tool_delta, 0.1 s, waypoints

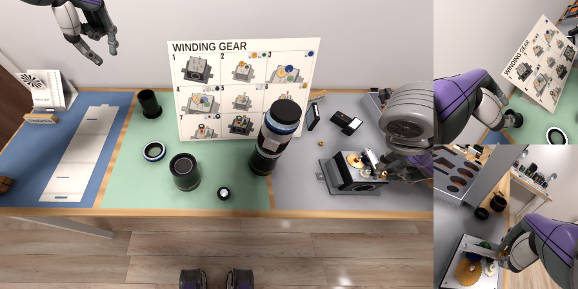R 411 406 183, 0 100 0, 96 0 -29, 10, tips 13 33 124, 24 58 125, 6 59 126, -10 43 55. L -220 200 343, 0 100 0, -50 0 -87, 11, tips 15 -28 124, 15 -65 126, 6 -44 74, -10 -40 66. Base. Head 0 57. Camera 523, 0 84 54, 100 0 0

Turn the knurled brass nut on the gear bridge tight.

R500501500499499478501t500501500i500501500m500501499r500500500 L500500501500500500501t500501500i500500500m500500499r500500500 B500500500 E504498
